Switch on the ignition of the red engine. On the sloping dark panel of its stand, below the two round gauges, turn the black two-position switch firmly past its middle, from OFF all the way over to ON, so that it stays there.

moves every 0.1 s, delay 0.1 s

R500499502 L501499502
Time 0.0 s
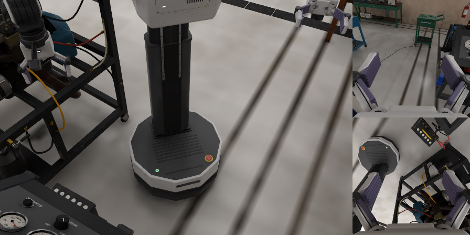C548 R411661430500600500404500473096e379581498 L590623435474507404403499526096e606562542

R502502496498500501500
R504506487496500502500
R507511476494500504500
R510515466492500505500
R513519459490500507500
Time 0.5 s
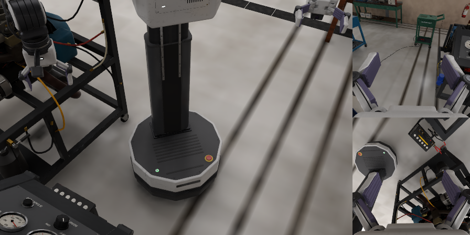C548 R413664423496600495404495474096e384578494 L590623436474507404403499526096e606562542

R514521454488499507466 L501500501
R514521453487499507500
R514521453487499506500
R514521453487499506500
R514522452487499507500
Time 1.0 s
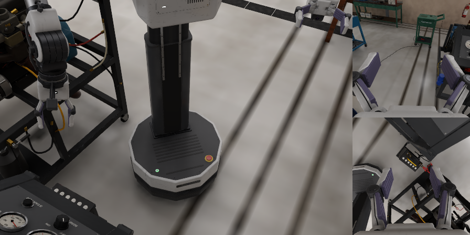C548 R420675399484596477406478475062e406576475 L590623435474507404403499526096e606561542

R515522451488498507500
R515521451488498506500
R515521452488498506500
R515520454487498505500
R514518459488498505500
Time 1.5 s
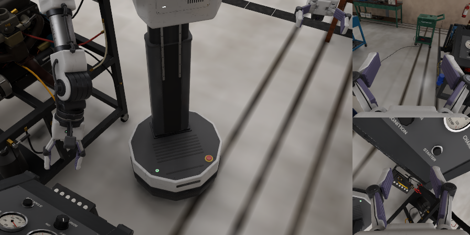C548 R427687374474587459410463479062e428587458 L590623435474507404403499525096e606561542

R512515465490498504500
R509512472492499503500
R506508480494499502500
R504504489496499502500
hold
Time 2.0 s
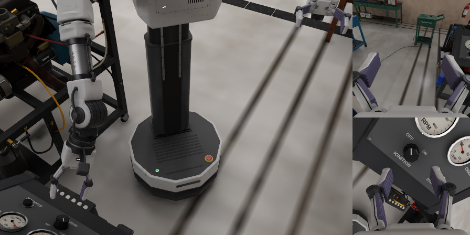C548 R432694358470580448412455482062e439601449 L590623435474507404403499526096e606561542

R500499501
hold
hold
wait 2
R499499502
R499499503
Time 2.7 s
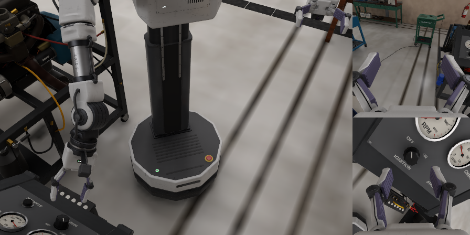C548 R432694357469579447413454482062e440602448 L590623435474507404403499526096e606561542

hold
hold
R499500501
R497506497
R494512492
R492518488499500500500
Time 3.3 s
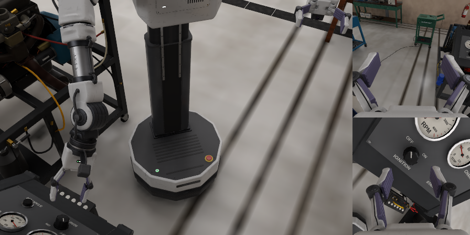C548 R432695357469579447413454482062e439603448 L590623436474507404403499526096e606561542

R492520487499500500490
R493519488
R494515490
R495510494
R497507497
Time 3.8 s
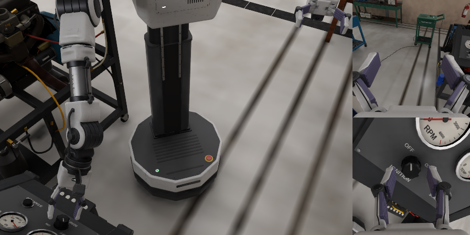C548 R428705350469579447413454483052e439615444 L590623435474507404403499526096e606561542

R499503499
R499502500
hold
hold
hold
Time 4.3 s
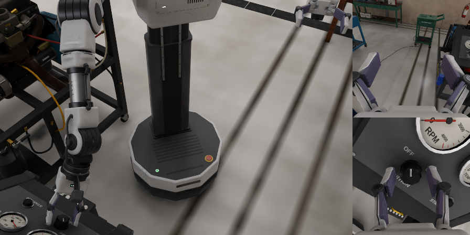C548 R427707349469579446413454483052e439618443 L590623435474507404403499526096e606561542

R500499502500500500460
R500499502500500500460
R500499502500500500460
R500498502500500500466
hold
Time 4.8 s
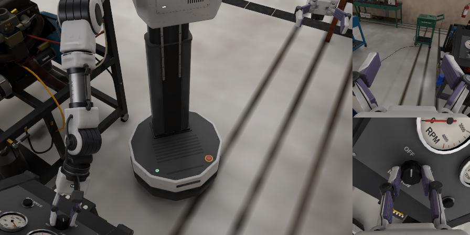C548 R427707348470579446413454483033e439618443 L590623435474507404403499526096e606561542

hold
R500498502498504498500
R499498502495510493500
R499498502492519487500
R500498502489529480500
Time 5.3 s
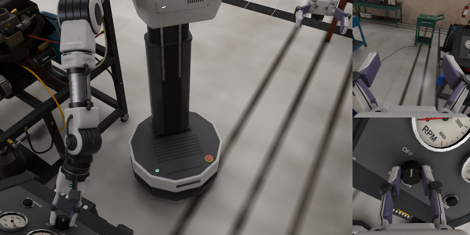C548 R427707348470579446409460492033e439618443 L590623435474507404403499526096e606561542

R500498502486537475500
R500499502484541472500
R500499502483542471500
R500499502483542472500
R500499502485538474500
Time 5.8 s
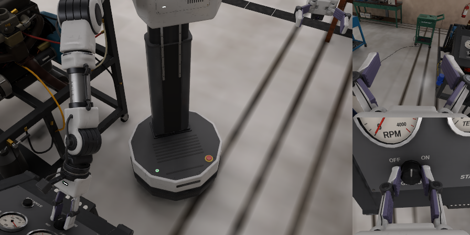C548 R427707348469579446415503553033e439618443 L590623435474507404403499526096e606561542

R500499502488532478500
R500499502490525483500
R500499502493517488500
R500498502496510493500
hold
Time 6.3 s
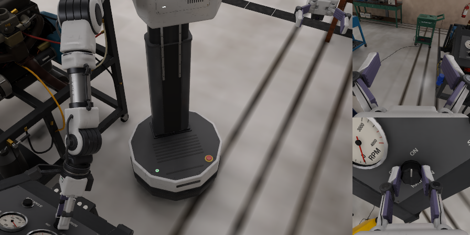C548 R427707349469579446461541582033e439618443 L590623435474507404403499526096e606561542

hold
hold
R500499502499502499518
hold
hold
R500499502
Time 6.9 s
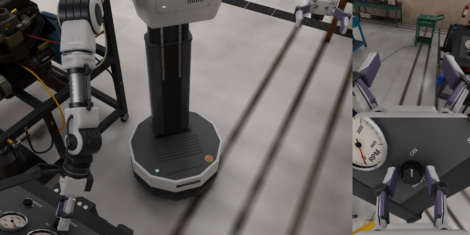C548 R427707348469578446463542583052e439618443 L590623435474507404403499526096e606561542

R501496504
R503491508
R506483513
R509475519
R512468523500500500540
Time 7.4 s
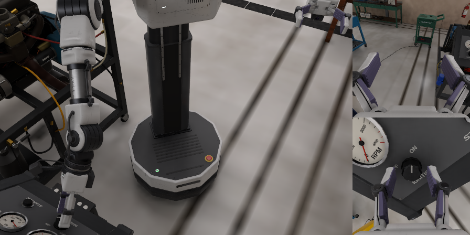C548 R428704350469578446464542583051e439614444 L590623435474507404403499526096e606561542

R513465526500500500540
R511467525501500500539
R509472521
R507480516
R505486511
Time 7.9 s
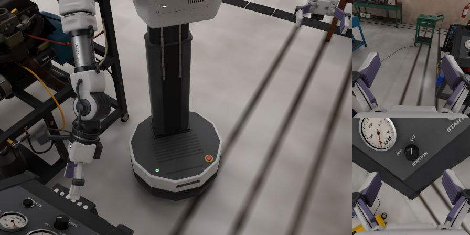C548 R434688361469578446463543583096e440595451 L590623436474507404403498526096e606561542

R502492507
R500496504
hold
hold
hold
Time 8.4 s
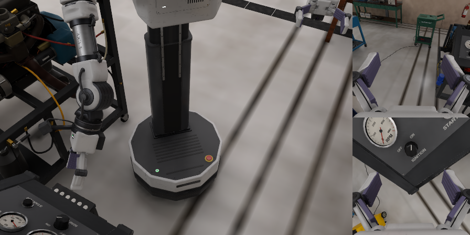C548 R436684364469579446463542583096e440591454 L590623435474507404403499526096e606561542

hold
hold
hold
hold
hold
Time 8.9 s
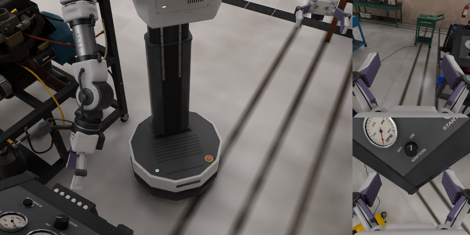C548 R436684364469579447463542583096e440591454 L590623435474507404403499526096e606561542

hold
hold
hold
hold
hold
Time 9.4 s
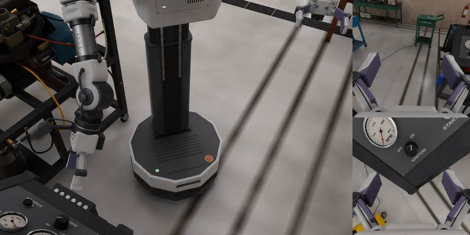C548 R436684364469579447463542583096e440591454 L590623435474507404403499526096e606561542

done
